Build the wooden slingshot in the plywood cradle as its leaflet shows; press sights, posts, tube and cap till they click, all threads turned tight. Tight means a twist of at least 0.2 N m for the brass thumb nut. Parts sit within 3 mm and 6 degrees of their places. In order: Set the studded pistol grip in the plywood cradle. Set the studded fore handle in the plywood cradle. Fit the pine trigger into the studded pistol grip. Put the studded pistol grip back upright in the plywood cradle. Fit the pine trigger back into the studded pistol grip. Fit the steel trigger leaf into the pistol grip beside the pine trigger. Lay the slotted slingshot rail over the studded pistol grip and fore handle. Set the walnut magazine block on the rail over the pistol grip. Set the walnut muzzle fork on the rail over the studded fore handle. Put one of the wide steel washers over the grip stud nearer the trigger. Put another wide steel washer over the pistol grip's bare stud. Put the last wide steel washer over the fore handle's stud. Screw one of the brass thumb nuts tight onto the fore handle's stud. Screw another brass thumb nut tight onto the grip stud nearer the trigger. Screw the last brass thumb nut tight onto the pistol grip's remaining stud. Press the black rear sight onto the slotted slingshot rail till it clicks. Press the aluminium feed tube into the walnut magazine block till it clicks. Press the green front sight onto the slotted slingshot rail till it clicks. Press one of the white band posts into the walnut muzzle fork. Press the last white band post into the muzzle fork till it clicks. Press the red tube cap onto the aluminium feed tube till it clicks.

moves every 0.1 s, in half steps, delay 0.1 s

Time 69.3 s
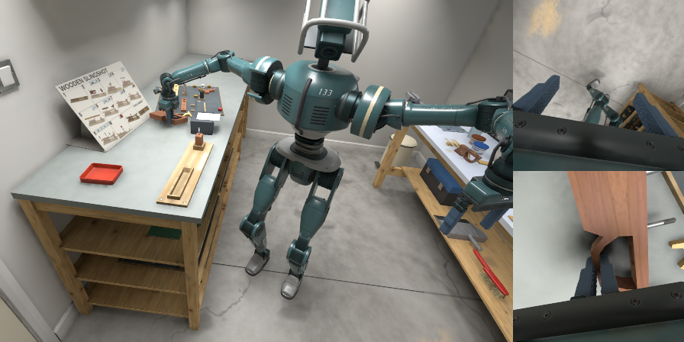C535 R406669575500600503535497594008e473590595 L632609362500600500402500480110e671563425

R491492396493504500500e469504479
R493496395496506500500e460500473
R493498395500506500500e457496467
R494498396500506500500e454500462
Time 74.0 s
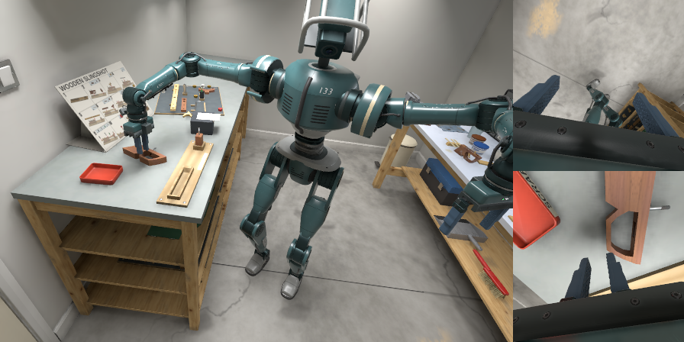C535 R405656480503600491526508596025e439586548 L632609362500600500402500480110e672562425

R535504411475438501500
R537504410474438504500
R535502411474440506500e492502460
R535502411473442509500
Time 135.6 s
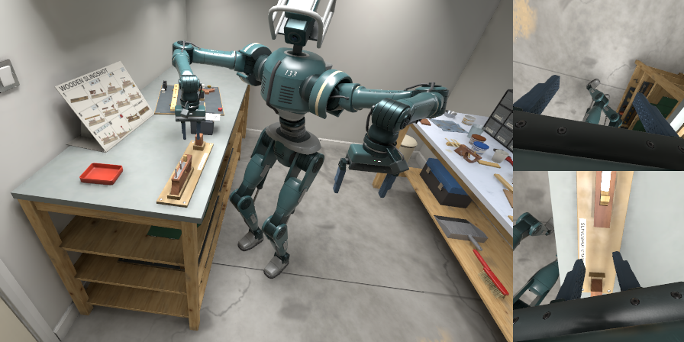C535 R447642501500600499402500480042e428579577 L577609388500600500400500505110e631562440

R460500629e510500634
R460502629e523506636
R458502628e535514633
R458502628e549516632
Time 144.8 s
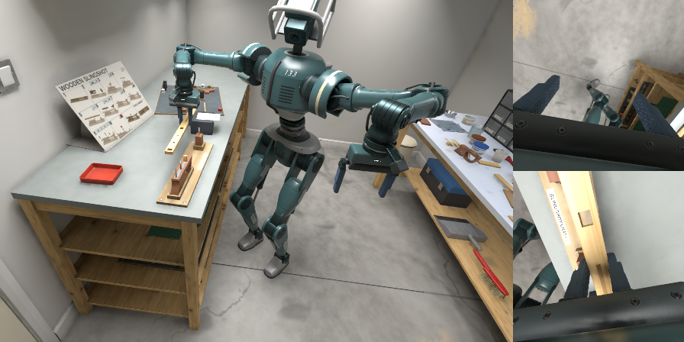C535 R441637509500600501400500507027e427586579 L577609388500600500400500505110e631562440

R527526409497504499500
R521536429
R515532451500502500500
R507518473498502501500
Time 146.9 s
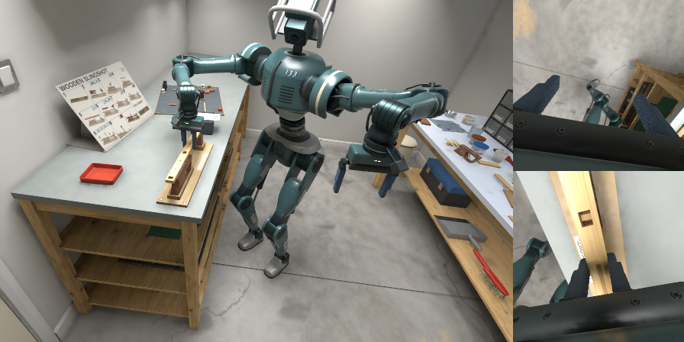C535 R448650489500600499400500510027e430592562 L577609388500600500400500505110e631562440

R500498500
hold
hold
R500500500
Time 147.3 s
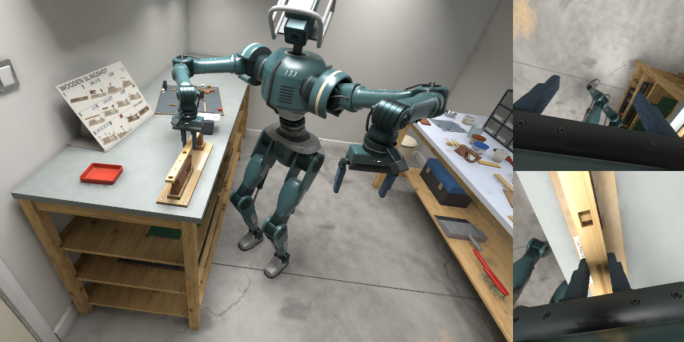C535 R448650489500600500400500510027e430592562 L577609388500600500400500505110e631562440

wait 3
R503500498
R504500495
R502502499
R496502505
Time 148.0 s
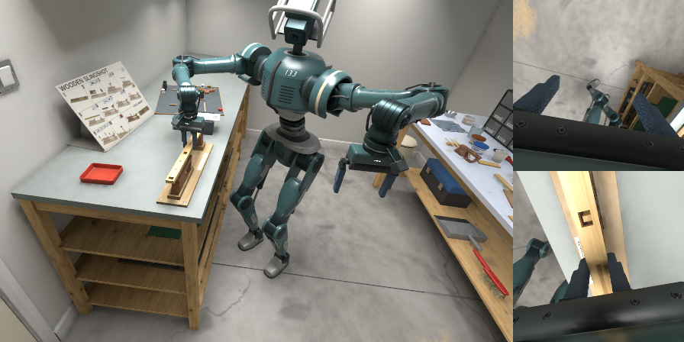C535 R448650489500600500400500510027e430592562 L577609388500600500400500505110e631562440

R492502507
R494502501
R497500495
R502500496
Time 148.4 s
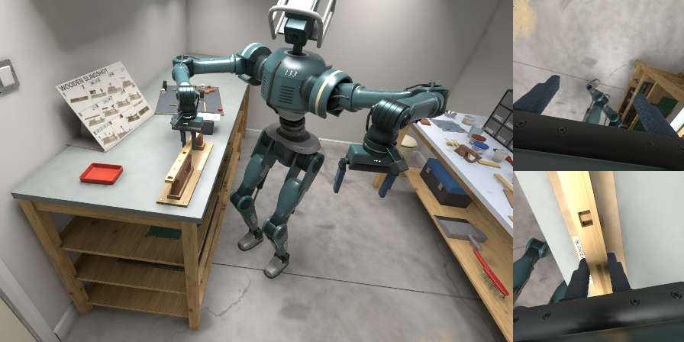C535 R447650489500600500400500510027e430593562 L577609388500600500400500505110e631562440

R505500501
R509502507
R505502504
R499502498
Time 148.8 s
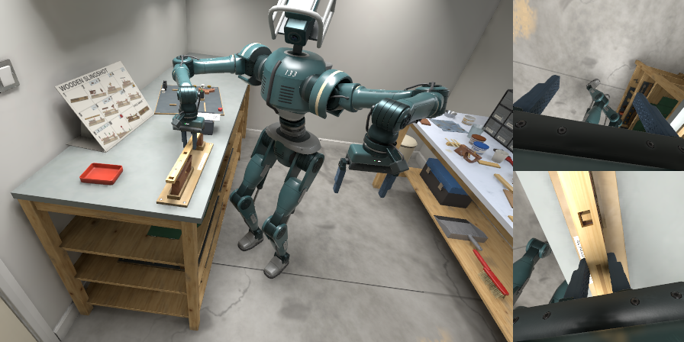C535 R448651489500600499400500510027e430593563 L577609388500600500400500505110e631562440

R496502498
hold
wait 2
R500502500
R500508500
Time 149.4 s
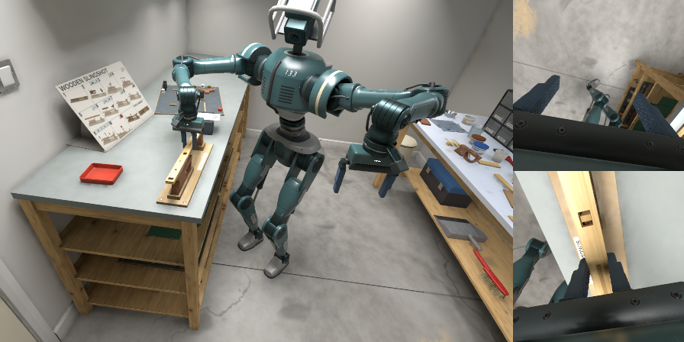C535 R448651489500600500400500510027e430593562 L577609388500600500400500505110e631562440

R500510500
R500510500
R500510500
R500510500
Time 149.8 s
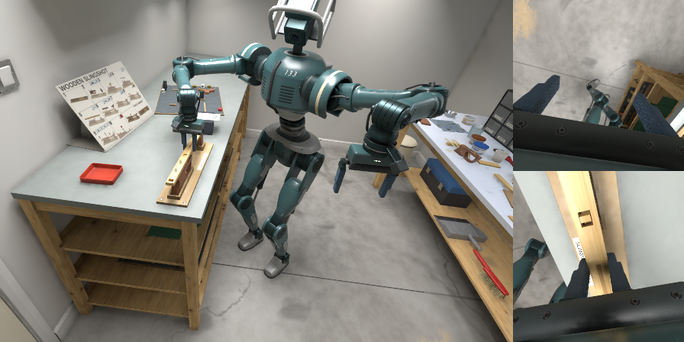C535 R448653489500600500400500510027e430594562 L577609388500600500400500505110e631562440

R500510500
R500510500
R499510498
R499510498
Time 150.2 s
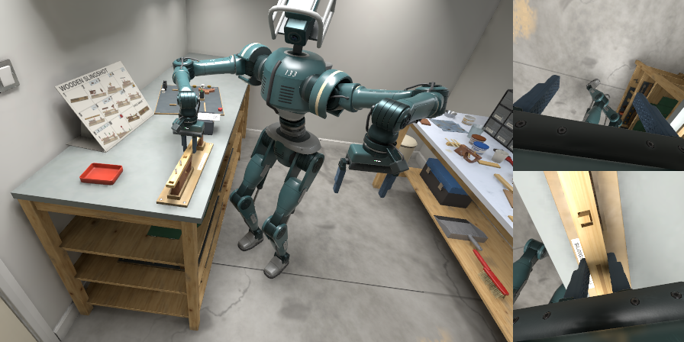C535 R448655489500600500400500510027e430595562 L577609388500600500400500505110e631562440

hold
R500500500
hold
hold
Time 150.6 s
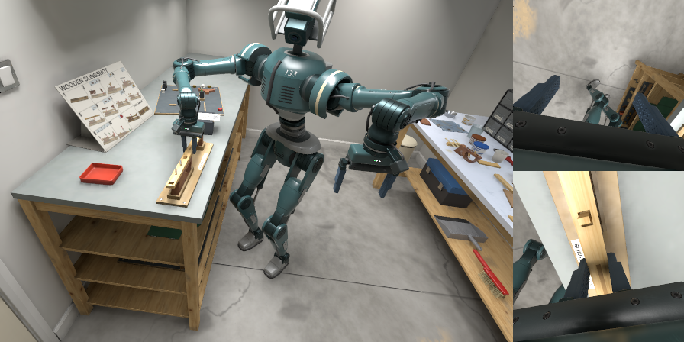C535 R448656489500600500400500510027e430595562 L577609388500600500400500505110e631562440

hold
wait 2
R500500500500500500511
hold
hold
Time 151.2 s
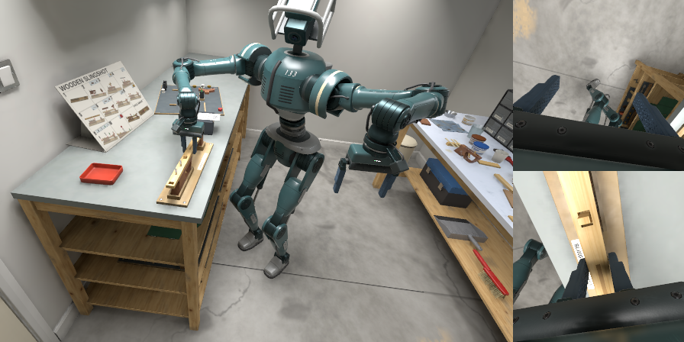C535 R448656489500600500400500510038e430595562 L577609388500600500400500505110e631562440

hold
R500492500
R501478502
R498464508500500500504
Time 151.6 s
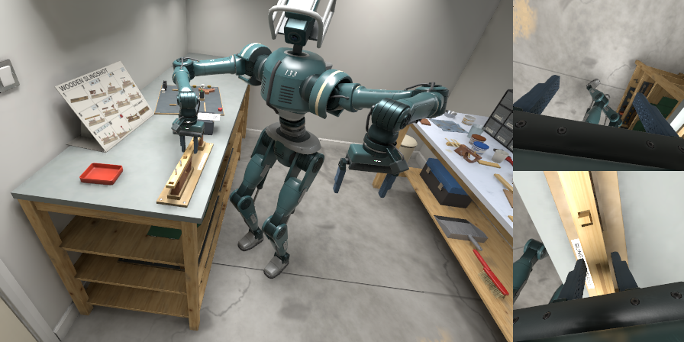C535 R448654489500600500400500510038e430594562 L577609388500600500400500505110e631562440

R494454525
R489458548500498500500
R482474576500496500500
R476492596500494500500
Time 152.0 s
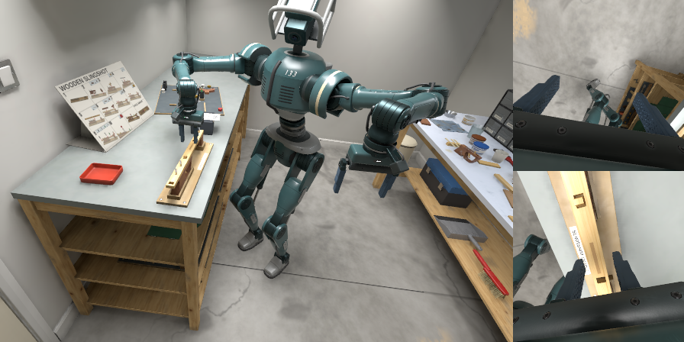C535 R445645499500600499400500508042e428591572 L577609388500600500400500505110e631562440

R475500606500494500500
R476502608502494499500
R476502608503494501500
R473500607
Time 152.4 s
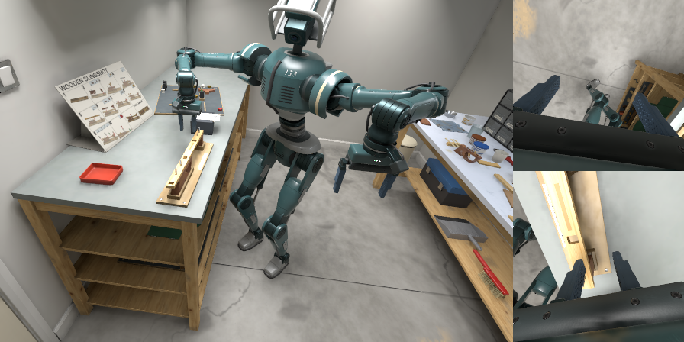C535 R440646521500600500400500504042e429590596 L577609388500600500400500505110e631562440

R473500607500496500500
R476502608500494500500
R476502608502494499500
R473500607502494499500
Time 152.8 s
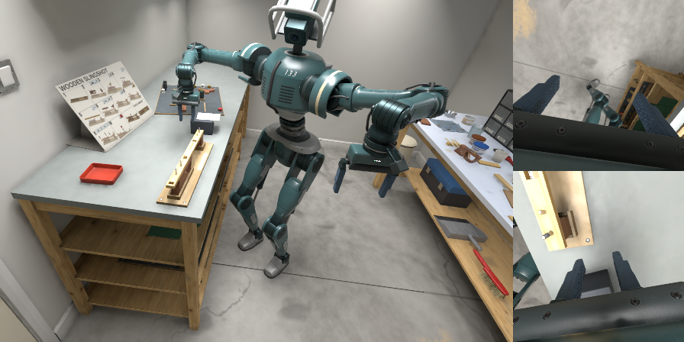C535 R434646544500600500400500500042e438588620 L577609388500600500400500505110e631562440

R473500607500494500500
R476502608500494500500
R476502608500494500500
R473500607
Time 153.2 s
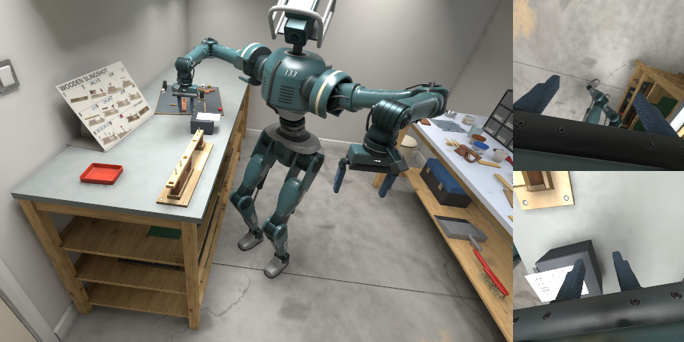C535 R429646567500600499400500496042e453585638 L577609388500600500400500505110e631562440

R473500607503496501500e574490558
R473504607503494501500e574494549
R475508606500494500500e571494541
R475514606500494500500e563492532
